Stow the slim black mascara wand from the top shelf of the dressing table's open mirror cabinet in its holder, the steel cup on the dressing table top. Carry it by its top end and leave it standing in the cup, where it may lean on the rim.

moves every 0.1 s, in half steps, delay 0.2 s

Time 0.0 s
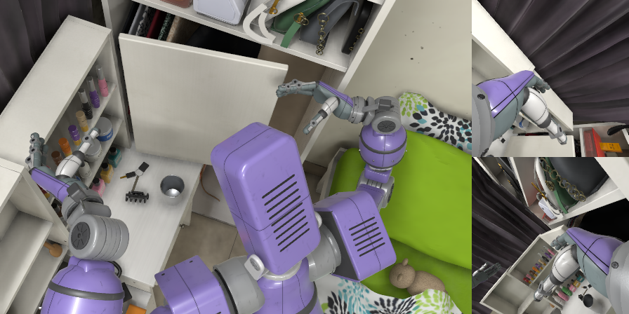C563 R563726395412509453453495588096t515488623i521606624m504606625r487607622e636795376 L447692351506511599593464498096t515512623i521394624m504394625r487393622e463709235

hold
Rm500498500
Ri498500500m500481499r500489501
Ri496500500m500456485r500458494
Ri495500500m502446462r502437467
Rm502461457r503451448
Ri498500500m502484471r502480459
Rr501497481
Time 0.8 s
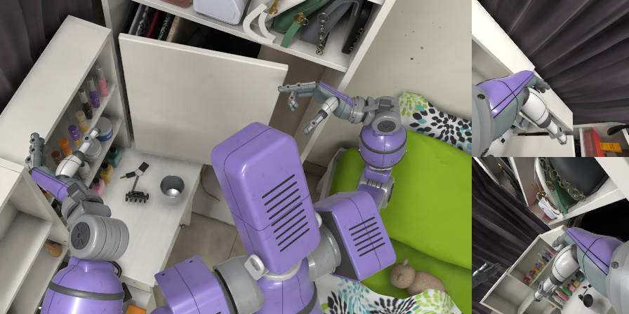C563 R563726395412509453453495588073t515488623i516604624m506547590r489542589e636795376 L447692351506511599593464498096t515512623i521394624m504394625r487393622e463709235

Rm500499494r500499493
Ri500499500m500500495r500500495
R489502494498496503500t500506501i500494501
R472508484495490506500t500511501i500489501r500501498
R451512475494486511500t500512501i500486501
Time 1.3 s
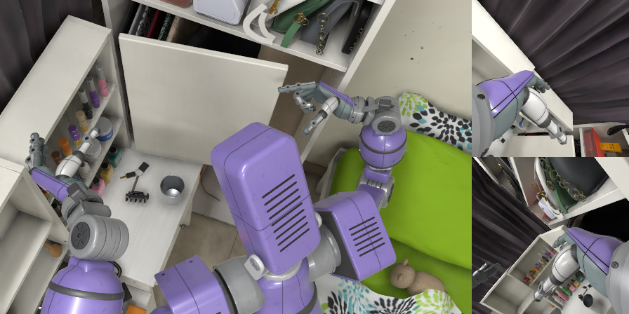C563 R563726394412508452452495588069t515489623i515602624m506544575r490540567e635795376 L448692351506511599593464498096t515512623i521394624m504394625r487393622e463709235

R432516467492482514500t500513500i500486500
R417516466489482514500t500512500i500487500
R406516468487484513500t500513500i500487500
R402514472488488509500t500513500i500488500
R398512479489492504500t500511500i500488500e437510522
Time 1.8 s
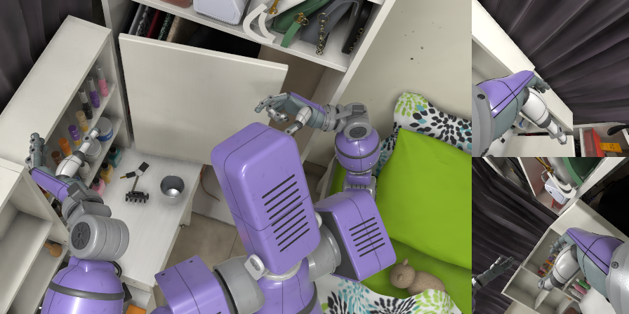C563 R544729386421494439440496580037t515510624i515580625m506544574r490540566e624802377 L447692351506511599593464498096t515512623i521394624m504394625r487393622e463709235

R399508487491500498500t500509500i500488500e434500530
R398506494492506494500t500509500i500496500e431492533
R398506501492512491500t500509500i500495500e426484534
R398504507494518488500t500504499i500493499e419480533
R399504513496524482500t502517495i503478494m500500497r500500498e411472532
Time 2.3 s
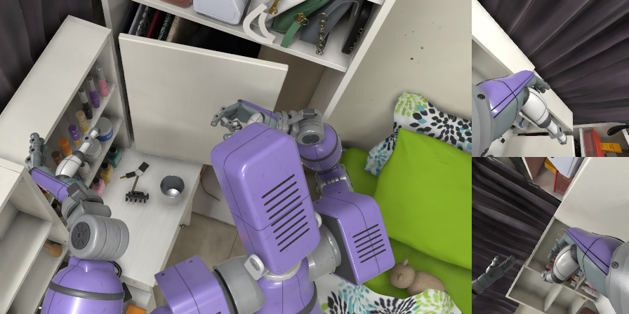C563 R516732382421489440439503579015t515526625i516567625m506544574r490540566e606802384 L447692351506511599593464498096t515512623i521394624m504394625r487393622e463709235

R404502516499528479500t500501500i500499500m500500501r500500501e407462532
R414502519499530479500t501510498i501493498m500500499r500500499
R423502521500532477500t499494502i498511503m500500501r500500501
R431502520502534478500
R440502519502532478500m500500501e443440524
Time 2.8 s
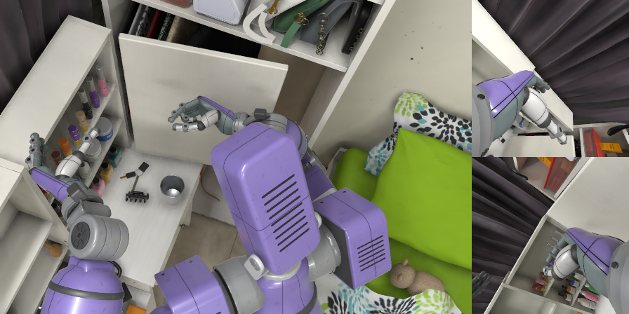C563 R490733387408504460461513591000t516536623i517556624m506544573r490540565e582792392 L447692351506511599593464498096t515512623i521394624m504394625r487393622e463709235

R442502519502532478500e455424528
R447504519503532480500e459422524
R450504519503532480500e456422517
R454504517503532480500e455420513
R458504515505530481500e456422504
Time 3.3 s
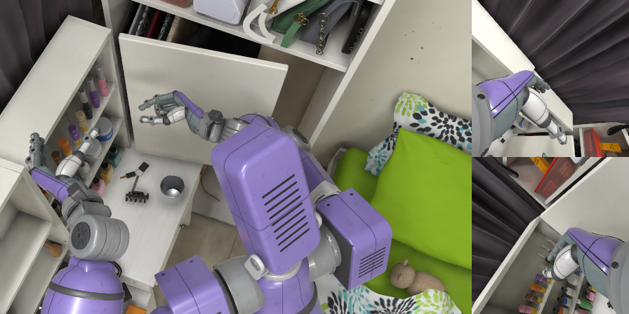C563 R475735392403523488492516598009t515529624i515564626m506544574r490540566e569774398 L447692351506511599593464498096t515512623i521394624m504394625r487393622e463709235

R458506515504530478500e452422496
R460506512505530481500e452424490
R460508512505532481500e451426485
R465506513505530481500e453432479
R469504511505528481500e455436473
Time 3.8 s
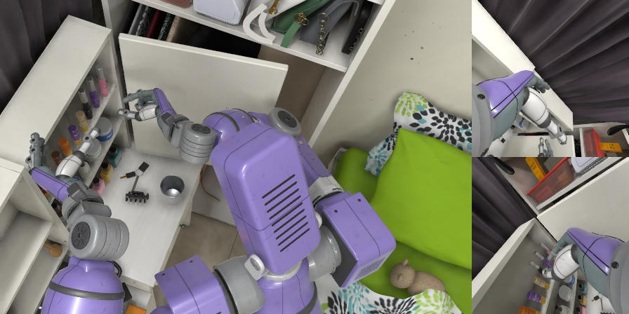C563 R464737398410540517523510597010t515529624i515564626m506544574r490540566e557754396 L447692351506512599593464498096t515512623i521394624m504394625r487393622e463709235

R474506508504524485500e461448472
R478504506504520488500e470450474
R482506506503516490500e477460477
R485504506502512491500e480470480
R492504504502508494500e485486486
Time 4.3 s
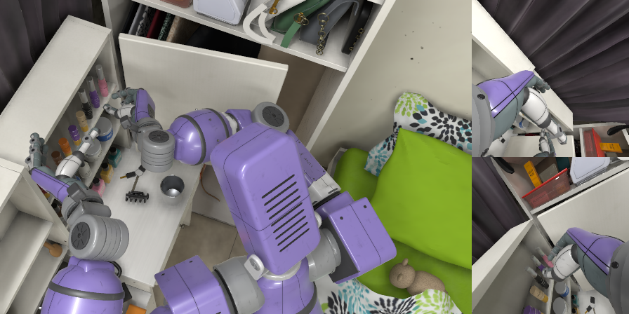C563 R457739401422551537544502590010t515529624i515564626m506544574r490540566e547739389 L447692351506511599593464498096t515512623i521394624m504394625r487393622e463709235

Re496492495
hold
hold
hold
hold
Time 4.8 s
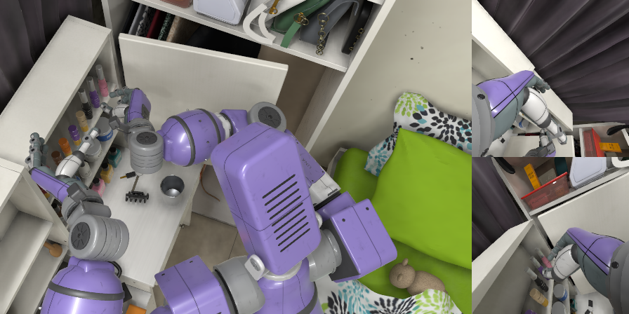C563 R456739401425552541547500588010t515529624i515564626m506544574r490540566e545736387 L448692351506511599593464498096t515512623i521394624m504394625r487393622e463709235

R482504506e495492494
R467508513500498500500e490482487
R459510516e484484482
R457512517499496502500e480482480
R461514518e485480481
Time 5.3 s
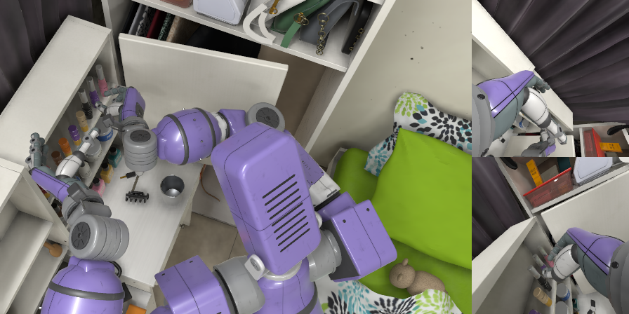C563 R450741404425552540547500588010t515529624i515564626m506544574r490540566e543734385 L447692351506511599593464498096t515512623i521394624m504394625r487393622e463709235

R465508516e484480478
R471510515e483488479
R475508513e482494481
R480506510e487498485
R488504506e493494489
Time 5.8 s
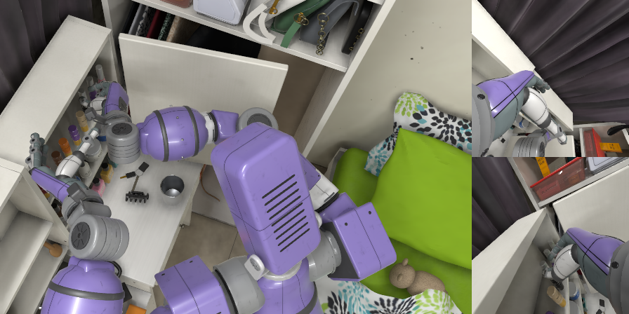C563 R441744408424552539546500589010t515529624i515564626m506544574r490540566e538730379 L447692351506512599593464498096t515512623i521394624m504394625r487393622e463709235

hold
hold
R500500500
Rt500502500i500497500
Rt500505500i500495500
Ri501494500
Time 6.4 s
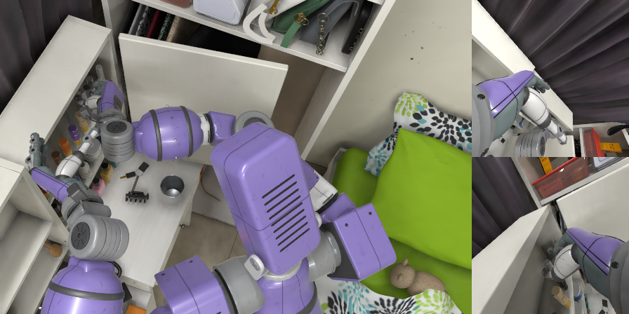C563 R439744409424552539545500589009t515530624i515563626m506544574r490540566e537729378 L447692351506511599593464498096t515512623i521394624m504394625r487393622e463709235

Rt500504500i501494500
Rt500502499i501496498
Rt501507498i501492497m500500498r500500498
Rt501512496i501489495m500500497r500500497
Ri501490496m500500497r500500497
